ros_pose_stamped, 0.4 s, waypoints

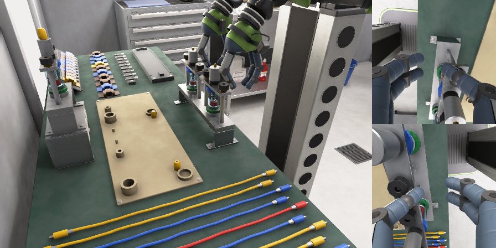R 226 -27 185, 0 -1 -100, -100 1 0, 29, tips 0 -22 145, 12 24 147, -12 24 146. L 238 143 185, 0 0 -100, 100 -1 0, 23, tips 0 19 144, 12 -22 147, -12 -22 147. Base. Camera 605 718 478, -30 -79 -53, -93 36 -2
right_pose: {position: {x: 0.2262, y: -0.0265, z: 0.1853}, orientation: {x: 0.704, y: -0.710, z: 0.004, w: 0.001}}
right_gripper: {position: 0.0289}
right_thumb: {thumb_x: 0.0000, thumb_y: -0.0223, thumb_z: 0.1449}
right_index: {index_x: 0.0115, index_y: 0.0236, index_z: 0.1465}
right_middle: {middle_x: -0.0115, middle_y: 0.0239, middle_z: 0.1465}
left_pose: {position: {x: 0.2382, y: 0.1434, z: 0.1853}, orientation: {x: 0.712, y: 0.702, z: -0.001, w: 0.001}}
left_gripper: {position: 0.0232}
left_thumb: {thumb_x: 0.0000, thumb_y: 0.0186, thumb_z: 0.1443}
left_index: {index_x: 0.0115, index_y: -0.0217, index_z: 0.1466}
left_middle: {middle_x: -0.0115, middle_y: -0.0216, middle_z: 0.1466}
base: {forward: 0.0000, left: 0.0000, turn_left: 0.000}

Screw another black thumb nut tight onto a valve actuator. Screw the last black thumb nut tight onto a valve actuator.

right_pose: {position: {x: 0.2625, y: -0.0165, z: 0.1849}, orientation: {x: 0.704, y: -0.710, z: 0.003, w: 0.001}}
right_gripper: {position: 0.0326}
right_thumb: {thumb_x: 0.0000, thumb_y: -0.0246, thumb_z: 0.1452}
right_index: {index_x: 0.0115, index_y: 0.0242, index_z: 0.1465}
right_middle: {middle_x: -0.0115, middle_y: 0.0246, middle_z: 0.1464}
left_pose: {position: {x: 0.2668, y: 0.1390, z: 0.1859}, orientation: {x: 0.711, y: 0.703, z: 0.000, w: 0.002}}
left_gripper: {position: 0.0290}
left_thumb: {thumb_x: 0.0000, thumb_y: 0.0251, thumb_z: 0.1456}
left_index: {index_x: 0.0115, index_y: -0.0211, index_z: 0.1464}
left_middle: {middle_x: -0.0115, middle_y: -0.0223, middle_z: 0.1465}
base: {forward: 0.0001, left: 0.0002, turn_left: 0.000}
